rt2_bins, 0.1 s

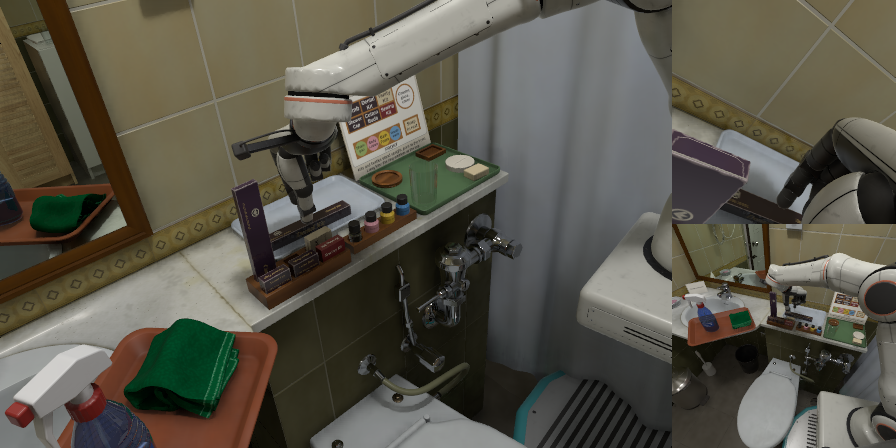R 602 393 103, 7 -7 -100, 91 -41 9, 22, tips 21 36 176, 22 97 178, 9 62 106, -14 57 94, -31 56 84. Base. Camera -34 878 577, 63 -55 -55, -71 -69 -12

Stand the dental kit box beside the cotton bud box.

0 136 121 123 130 134 140 213 128 128 128 128 128 128 128 128 128 128 128 128 128 128 128 128 128 128
